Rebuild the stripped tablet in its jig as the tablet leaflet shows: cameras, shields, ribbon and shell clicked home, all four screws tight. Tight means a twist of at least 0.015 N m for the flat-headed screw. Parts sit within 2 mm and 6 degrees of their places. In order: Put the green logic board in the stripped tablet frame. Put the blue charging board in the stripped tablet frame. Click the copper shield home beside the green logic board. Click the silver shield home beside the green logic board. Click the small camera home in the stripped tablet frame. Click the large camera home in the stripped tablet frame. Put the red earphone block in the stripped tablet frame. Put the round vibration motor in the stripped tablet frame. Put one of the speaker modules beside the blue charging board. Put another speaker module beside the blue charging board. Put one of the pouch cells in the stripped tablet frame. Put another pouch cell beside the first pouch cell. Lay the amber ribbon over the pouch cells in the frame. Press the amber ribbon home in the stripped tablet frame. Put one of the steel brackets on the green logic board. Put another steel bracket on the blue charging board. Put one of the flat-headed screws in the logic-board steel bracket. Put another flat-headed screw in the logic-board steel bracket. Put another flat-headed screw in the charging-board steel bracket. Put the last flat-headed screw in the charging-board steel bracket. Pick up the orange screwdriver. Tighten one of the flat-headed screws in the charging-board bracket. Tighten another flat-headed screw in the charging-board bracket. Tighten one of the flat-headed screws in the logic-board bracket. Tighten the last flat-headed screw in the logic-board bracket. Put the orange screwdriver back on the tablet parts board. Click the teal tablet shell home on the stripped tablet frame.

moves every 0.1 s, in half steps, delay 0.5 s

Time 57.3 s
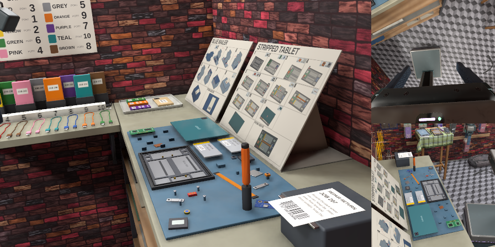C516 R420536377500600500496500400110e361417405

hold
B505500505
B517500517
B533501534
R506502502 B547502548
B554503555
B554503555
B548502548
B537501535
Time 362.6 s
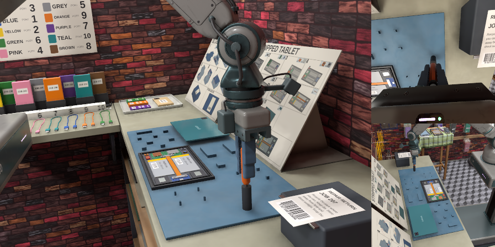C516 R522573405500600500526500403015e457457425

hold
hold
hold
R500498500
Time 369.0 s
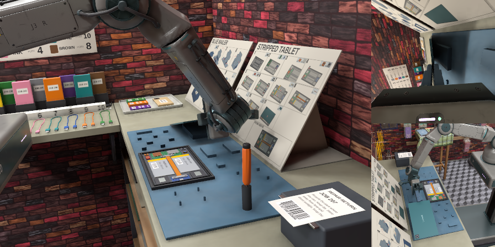C516 R509574509477530593509596472003e471490426

R500484500
R500468498
R497454494e490460499
R490446475
R484448454498500500500
R480460434494500499500
R477474424494500497500
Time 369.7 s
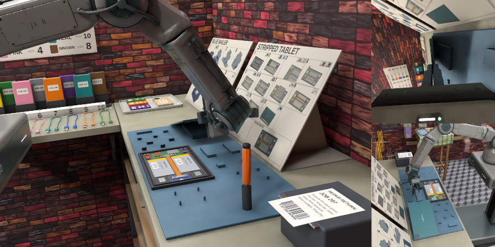C516 R509572509478530593509595472003e470487425

R475484419494500497500
R473490417494500499500
R473490417492498499500
R473490417492498499500
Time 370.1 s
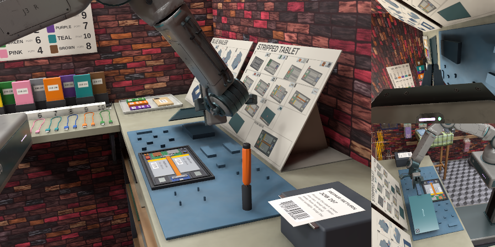C516 R507561502478531593509595470003e467475420

R473488417494498497500
R473488417494500497500e476466472
R475490417492500499500
R475490419492500499500
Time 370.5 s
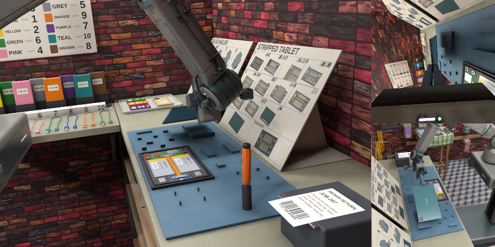C516 R502558487479535591510594466003e463468414

R475492423494500497500
R478492430496500498500
R481494442496498500500
R486498455496498500500
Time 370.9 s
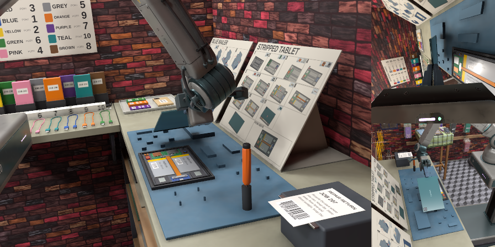C516 R496556467480541589512591461003e457458405

R492506473
R497508488498500500500
R500506498
hold
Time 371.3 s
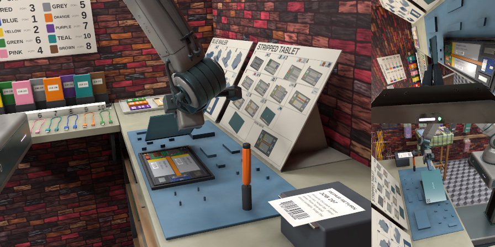C516 R492554453481545587513589457003e453454401

hold
R500500500
hold
R500506500
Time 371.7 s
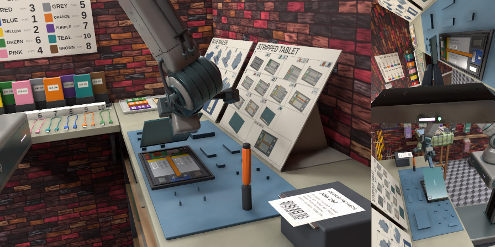C516 R490555446480547586513588455003e452453398

R500510500
R500514500502500500500
R500516500
R500514500
R500508500
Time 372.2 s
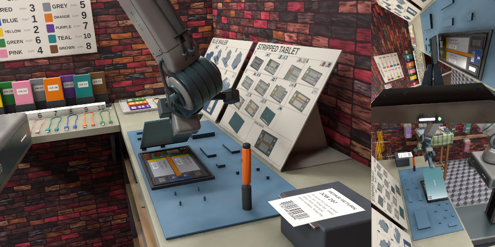C516 R490555446480547586513588455003e452453398

hold
R500502500500500500527
R500508496
R501518490498500502500
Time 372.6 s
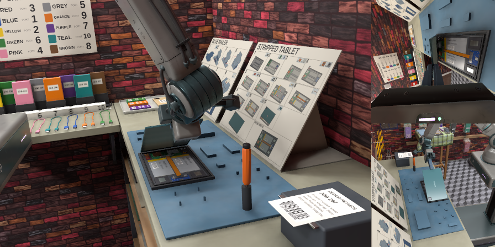C516 R490559446480547586513588455003e454456398

R503528486496500502500
R505538484492500499500
R505544484490500497500
R503546484490500497500
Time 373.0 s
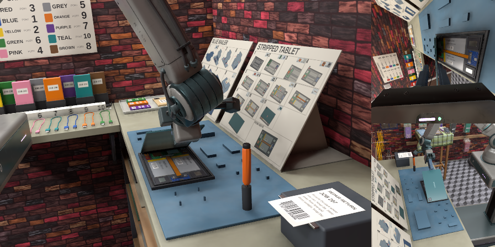C516 R490560446480547586513588455030e454457397

R501546488488500497500
R503544490482500494500
R503542494472500493500
R500540498465500491500e499480550
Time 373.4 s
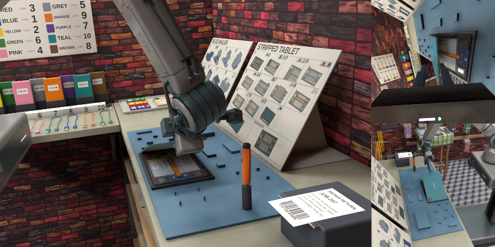C516 R491567443480551584513586451030e457461397

R498536500457500490500e492468568
R500530500453500488500e485462577
R500526502449500487500
R500522502449500487500
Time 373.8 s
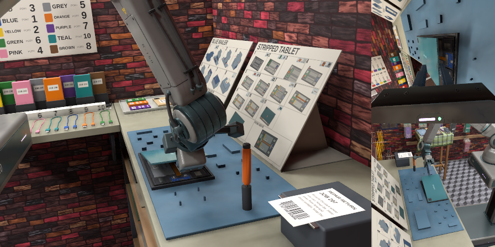C516 R491577440482562576516579440030e459463400

R500516502459500490500
R500510502469500491500
R500506500
R500502498494500499500
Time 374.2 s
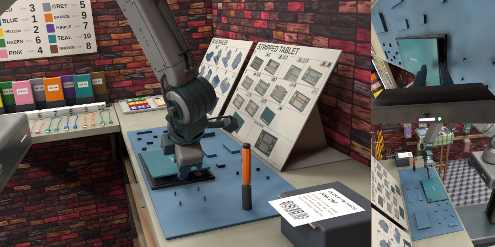C516 R491584440488585552522553418030e456456415

R500500496
R500500496
hold
R500500498
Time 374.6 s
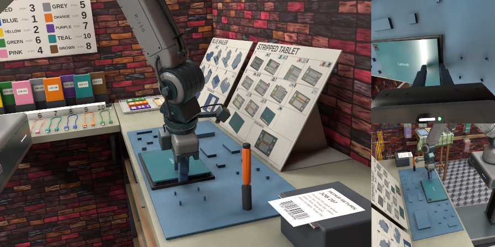C516 R491586441493595530524531408030e453452428

hold
hold
R500486498
R498474502498500498500
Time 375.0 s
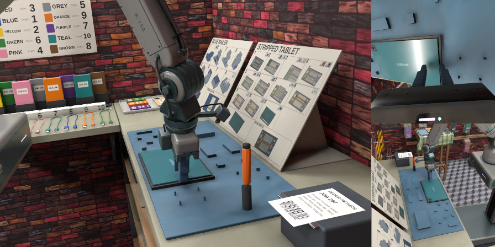C516 R491586440493595530524531408030e453452428

R491470529488500497500
R485474559478500496500
R483486583472500494500
R478498584471500491490
R481506575474500494500
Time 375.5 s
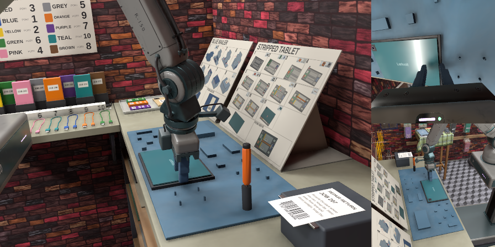C516 R491585440493595530524531408030e451450428

R484510563478500494500
R491514537486500497500
R497516516492500497500
R500510502496500500500
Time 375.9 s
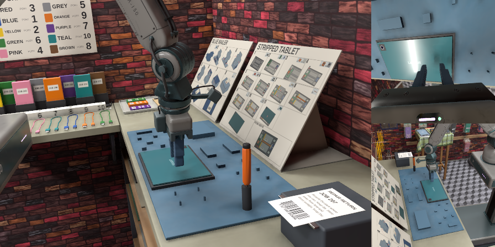C516 R488580452497599515525515404030e442447449

R500504502
hold
hold
R500506498
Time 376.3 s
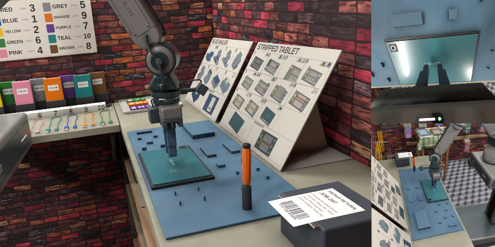C516 R485583464500600501525501403020e437450463

R500512498
R500514498
R500512500
R500510500
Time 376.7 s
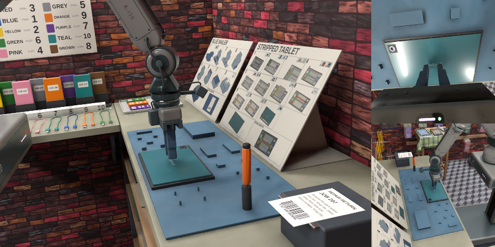C516 R485584464500600500525500403020e437450463

R500510500
R500512500
R500516500
R500522500
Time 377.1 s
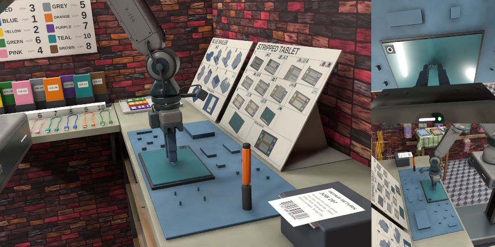C516 R485586463500600500525500403020e438451463

R500528500
R500528500
hold
hold
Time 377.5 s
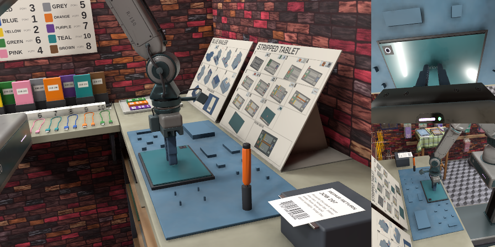C516 R485587464500600500525500403020e439453464

R500516500e503510508
R500500500
R500472500
R500438500
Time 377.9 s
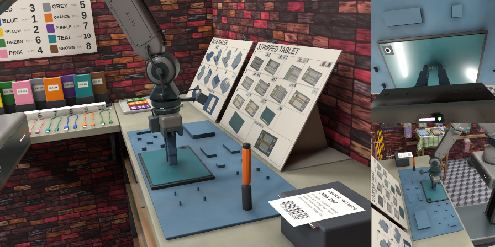C516 R485588464501600500525500403020e440453464

R498416500
R498416500500500500540
R500428498498500500540
R500440500500500500540
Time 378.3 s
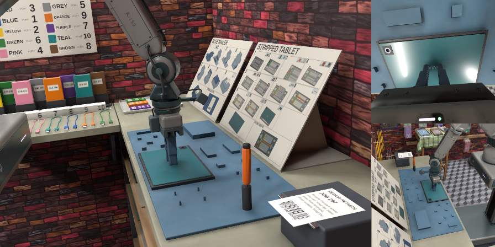C516 R485587464500600500525500403020e438452464

R500458500500500500520
R502474500
R500490500
hold
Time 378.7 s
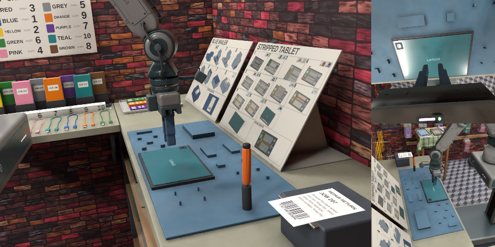C516 R485570464501600500525500403053e428442462

hold
hold
R500500500
hold
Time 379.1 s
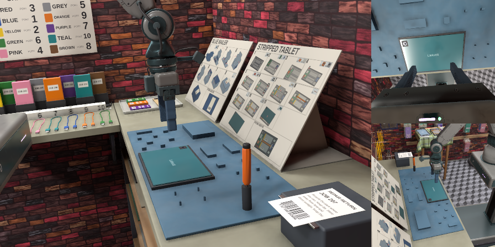C516 R486562464501600500525500403080e425438460

hold
hold
hold
hold
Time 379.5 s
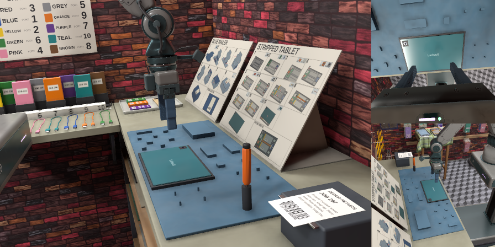C516 R485562464501600500525500403080e425438460

hold
hold
hold
hold
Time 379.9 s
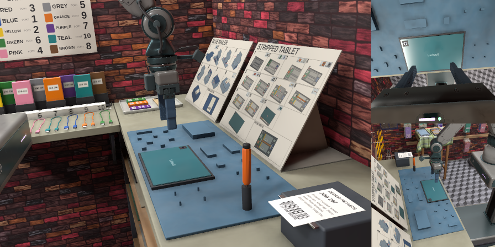C516 R485562464501600500525500403080e425438460

done
